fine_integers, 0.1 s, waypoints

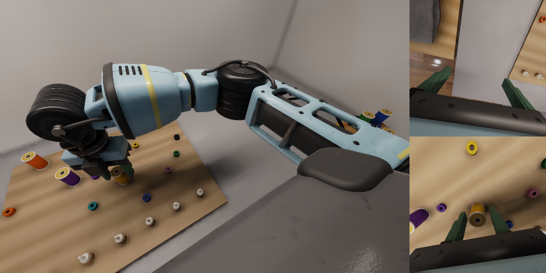R 480 65 48, 0 1 -100, -36 -93 0, 48. L 352 507 181, 0 0 -100, 0 -100 0, 110. Base. Head -30 50. Camera 207 -38 420, 56 -32 -77, -50 -87 0
47978,6501,4776,-30816,5821,60,4772,35162,50687,18104,-31416,-1,-4,11000,0,0,0,-5230,8742

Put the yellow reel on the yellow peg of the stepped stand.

47964,6488,4893,-30811,5970,77,772,35162,50687,18097,-31416,0,-1,11000,17,29,8,-5102,8712
